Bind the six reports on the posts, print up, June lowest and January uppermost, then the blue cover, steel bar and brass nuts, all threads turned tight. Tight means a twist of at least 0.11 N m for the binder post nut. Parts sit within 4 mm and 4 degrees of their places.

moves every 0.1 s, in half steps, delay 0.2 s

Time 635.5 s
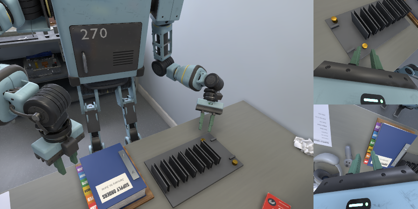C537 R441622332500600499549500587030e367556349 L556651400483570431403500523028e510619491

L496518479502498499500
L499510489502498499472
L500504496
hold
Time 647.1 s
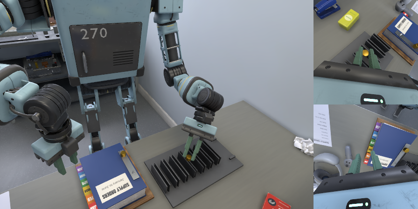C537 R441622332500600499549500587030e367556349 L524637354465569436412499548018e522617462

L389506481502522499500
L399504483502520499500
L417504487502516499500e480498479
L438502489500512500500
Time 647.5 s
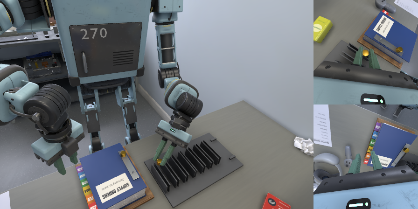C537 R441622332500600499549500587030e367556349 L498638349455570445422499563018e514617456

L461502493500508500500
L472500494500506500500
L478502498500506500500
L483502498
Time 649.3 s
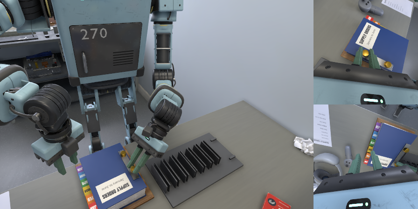C537 R441622332500600499549500587030e367556349 L484640344452570448427501568018e509615449

L500510500
L500514500
L500516500
hold
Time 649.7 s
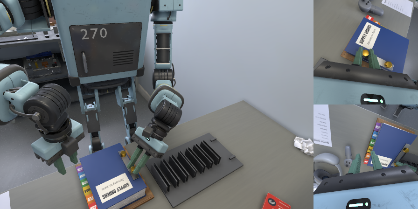C537 R441622332500600499549500587030e367556349 L484640344451570447427501568018e509615449

hold
hold
hold
L499506503
L499498503504498498500
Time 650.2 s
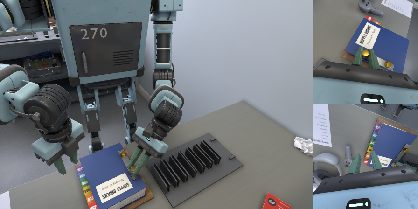C537 R441622332500600499549500587030e367556349 L484640344451569447427501568018e509615449

L499496503
L500496500500500500500
L500502500
L500508500
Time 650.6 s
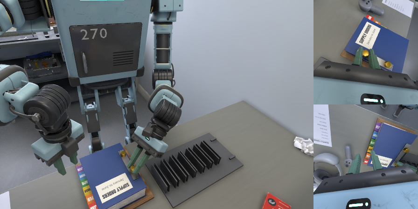C537 R441622332500600499549500587030e367556349 L484640344452570447426500568018e508615449

L499506498
L498504496
hold
L502504499
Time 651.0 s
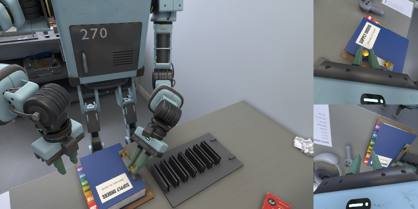C537 R441622332500600499549500587030e367556349 L484640344452570447426500568018e508615449

hold
L504498503
hold
L504500503
hold
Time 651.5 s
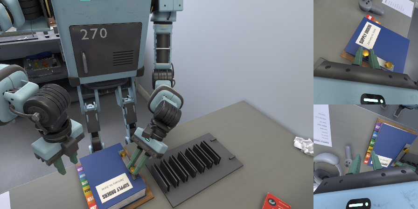C537 R441622332500600499549500587030e367556349 L484641344452570447426500568018e508615449

L503500505
L500500504
hold
L499500503
L498502501
hold
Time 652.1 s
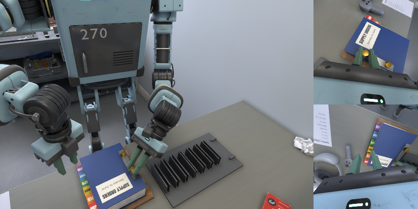C537 R441622332500600499549500587030e367556349 L484641344452570447426501568018e508615449

L500500500
L502500499
L503502501
L501506502
L501510502
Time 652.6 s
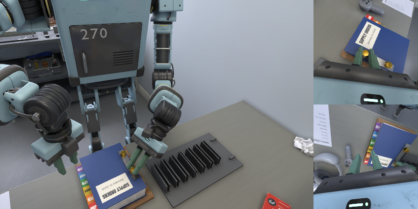C537 R441622332500600499549500587030e367556349 L484641344452570447426500568018e508615449

hold
hold
hold
L501502502500500500512
hold
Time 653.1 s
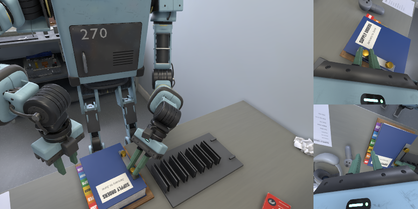C537 R441622332500600499549500587030e367556349 L484642344452570447426501568018e508615449

hold
hold
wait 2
L500494500
L504484503
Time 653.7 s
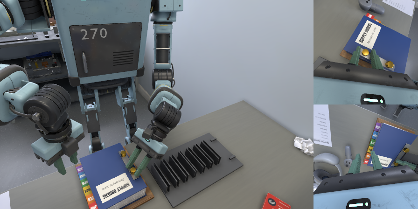C537 R441622332500600499549500587030e367556349 L484642344452570447426501568030e508615450

L505472506
L509462509
L524460517
L552466527e538502516
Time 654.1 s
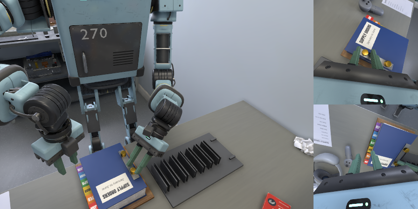C537 R441622332500600499549500587030e367556349 L485638345452570447426501568030e509615450

R513506511500496500500 L576480537
R536514531500490500500 L589494542
R558524551500482500500 L595506543
R577530566500476500500 L596512542
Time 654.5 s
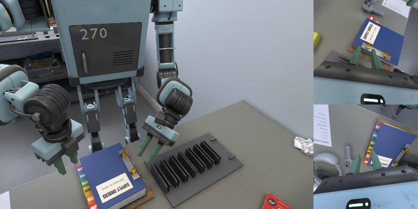C537 R443623333501600499547500588030e370557349 L497632351452570447426501568030e518616455

R585534573500474500500 L589514537
R586536575498474501500e586522501 L576512530
R574530565500478500500 L560510525
R557522549499482498500 L549508520
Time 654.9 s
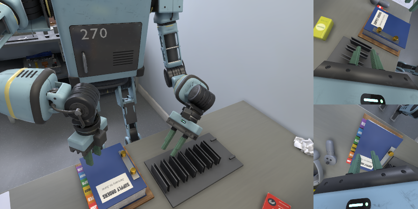C537 R460630348500600500531500595030e387563348 L517634360452570447426501568030e527616462

R541516535499486498500 L532506513
R529512526500490500500 L513502504
R520508517502494499500 L503502501
R513506511
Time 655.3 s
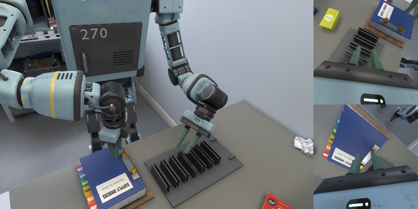C537 R472635358500600499518501598030e397566350 L526636364452570447426501568030e530615465

R507502505500498500500
hold
hold
R500500500
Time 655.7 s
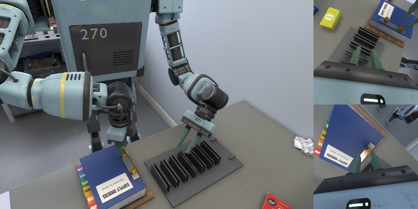C537 R474635360500600499516501599030e399566350 L526636364452570447426501568030e530615465

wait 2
R502520504500494500497
R502536508502486499500
R502538508503486501500 L500500500
R503530505500490500500
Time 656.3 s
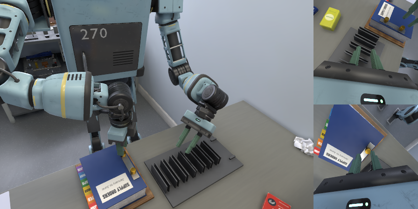C537 R474639361500600500511500599027e400568351 L526636364452570447426501568030e530615465

R502520504500494500500
R501510502500496500473
R501504502
hold
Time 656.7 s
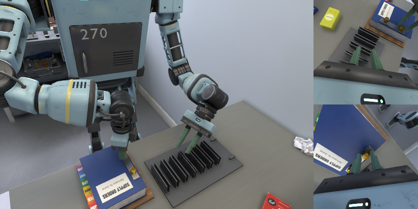C537 R475644362500600500505500600019e401570352 L526636364452570447426501568030e530615465

hold
R500502500500508500500
R500502500500550500500
R500502500500594500500
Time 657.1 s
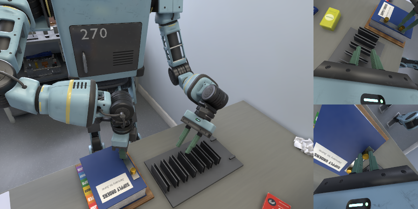C537 R475644362500600500512500599018e401570352 L526636364452570447426501568030e530615465

R500502500500616500500
R501502502500620500500
R501502502500620500500e495524512
R501502502499622498500
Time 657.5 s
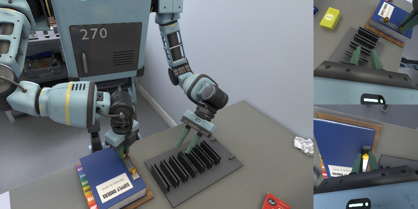C537 R475644362500600500575500566018e400576355 L526636364452570447426501568030e530615465

R501502502499622498500
R502502504500622500500
R504502503500622500500
R504502503500620500500
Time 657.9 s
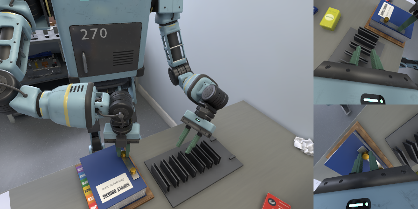C537 R474644361500600500598500482018e398581358 L526636364452570447426501568030e530615465

R504502503500620500500
R504502503501622497500
R504502503501622497500e499530525
R505500502499620498500
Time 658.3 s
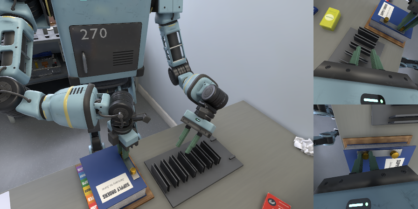C537 R474644361500600500537500407018e398589363 L526636364452570447426501568030e530615465

R505500502499620498500
R505500502499622498500
R505500502499622498500
R505500502499622498500
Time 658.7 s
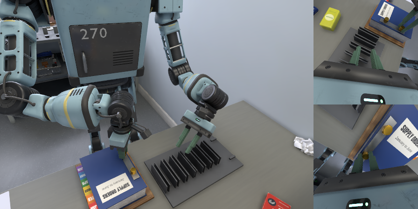C537 R474644362499600500461500408018e398595369 L526636364452570447426501568030e530615465

R505500502499620498500
R507500501499620498500e511530539
R507498501499622498500
R507498501499622498500
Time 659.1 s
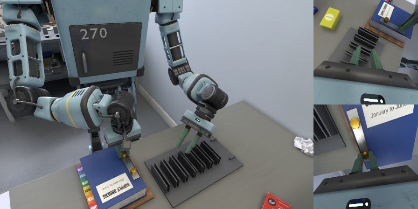C537 R474644362499600500404499473018e401603378 L526636364452570447426501568030e530615465

R505498502499620498500
R505498502499620498500
R504498500498622496500e525522552
R504496500498614496500
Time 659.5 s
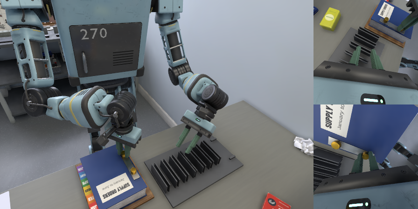C537 R474645362499600500419499558018e406609389 L526636364452570447426501568030e530615465

R503496501499572498500
hold
hold
R503498501501502497500
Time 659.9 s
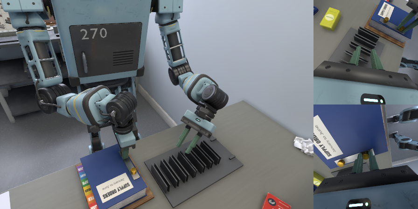C537 R474645362499600500460500592018e409611396 L526636364452570447426501568030e530615465

hold
hold
R503498501500450500510
R503498501500400500509e474484450
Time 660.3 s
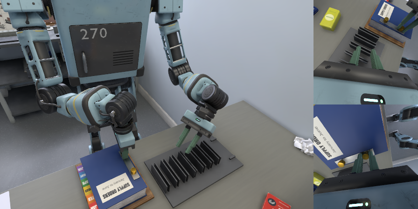C537 R474645362500600500461500592018e409611396 L526636364452570447426501568030e530615465

R503498501500382500500
R500500500500382500500
R498500501500382500500
R497502499500380500500
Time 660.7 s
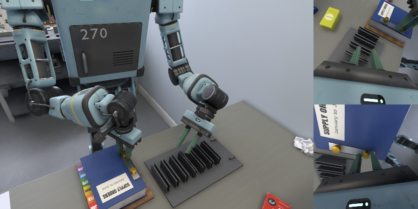C537 R475644362500600500406500535027e404607385 L526636364452570447426501568030e530615465

R499502498503380501500e482466448
R500500500503382501500
R499500498500382500500
R498500501500382500500
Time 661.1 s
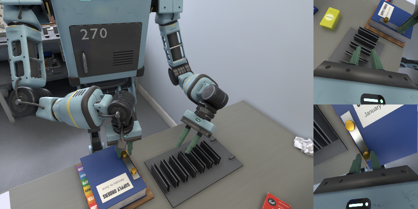C537 R475644362500600500414500449027e400600375 L526636364452570447426501568030e530615465

R498500501500382500500
R499500498500380500500
R499500498500380500500
R500500500501382502500
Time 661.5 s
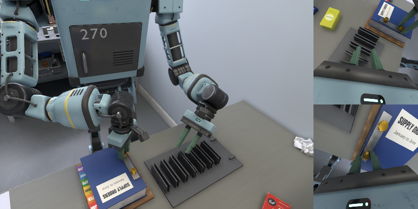C537 R475644362501600500487500401027e398594367 L526636364452570447426501568030e530615465

R500500500501382502500
R500500500500380500500
R499500498500380500500
R499500498500382500500
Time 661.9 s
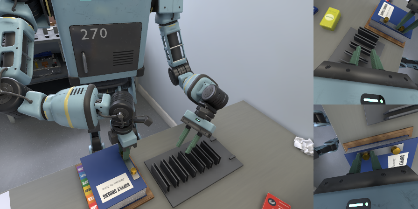C537 R475644362500600500569500428027e398587361 L526636364452570447426501568030e530615465

R500500500500382500500
R500500500501380502500
R500498500501380502500
R500500500500380500500
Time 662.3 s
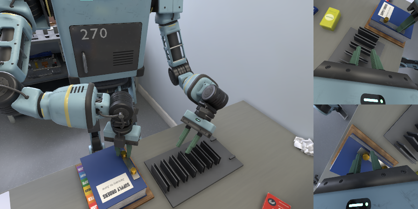C537 R475644362500600500600500508027e399580357 L526636364452570447426501568030e530615465

R500500500502380499500e505466484
R500500500502398499473
R502498499500482500500
R500500500500570500500
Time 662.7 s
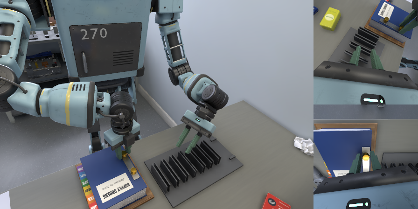C537 R475644362501600500560499580027e400573354 L526635364452570447426501568030e530615465

R500500500500610500500
R500500500500618500500
R500500500500620500500
R500500500500620500500
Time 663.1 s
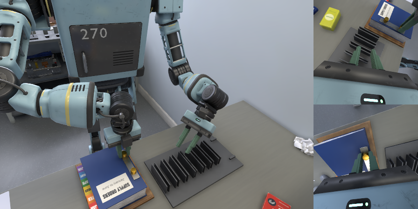C537 R475644362500600500597500526018e399578356 L526636364452570447426501568030e530615465

R500500500500620500500e497526515
R500500500500620500500
R500498500500620500500
R500498500500618500500
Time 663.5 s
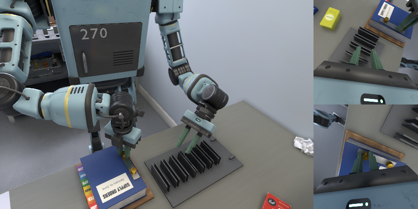C537 R475645362500600500580500440018e398585360 L526636364452570447426501568030e530615465

R500498500500618500500
R501498502500620500500
R501498502500620500500
R501498502500618500500e503528528
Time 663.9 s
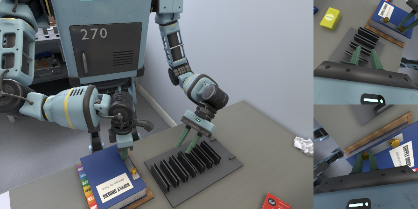C537 R475645361500600500492500400018e398592366 L526636364452570447426501568030e530615465

R501498502500618500500
R502498504500620500500
R502496504499620498500
R502496504499618498500
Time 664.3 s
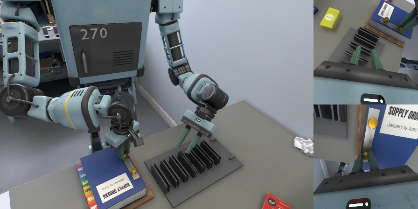C537 R474645361500600500417500444018e399599373 L526636364452570447426501568030e530615465

R504496503500618500500
R504496503500620500500e519526544
R504496503499618498500
R505496504499618498500
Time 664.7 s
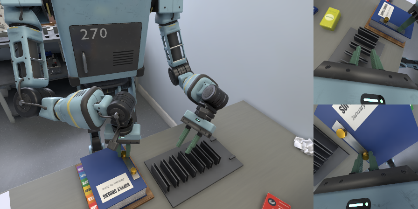C537 R474645361500600500402500519018e402606382 L526636364452570447426501568030e530615465

R506494503501618497500
R506494503501610497500e527518547
R505494502499570498500
hold
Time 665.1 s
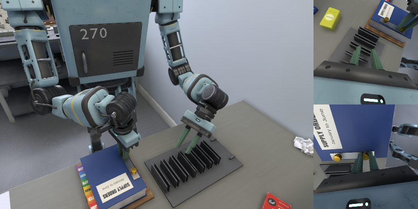C537 R474645361499600501451499587018e408611394 L526636364452570447426501568030e530615465

hold
hold
R505494502499450498510
R505494502499400498509
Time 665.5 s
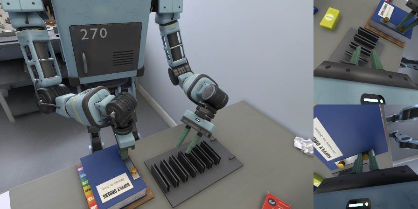C537 R474645361499600500461499592018e408611395 L526636364452570447426501568030e530615465

R504496503500380500500
R501502502502378499500e472474442
R500502500502380499500
R499500498500382500500
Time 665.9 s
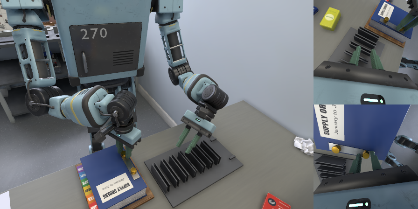C537 R475644362500600500406500535027e403607384 L526636364452570447426501568030e530615465

R500500500500382500500
R500500500500380500500
R499500498500380500500
R499500498501382502500
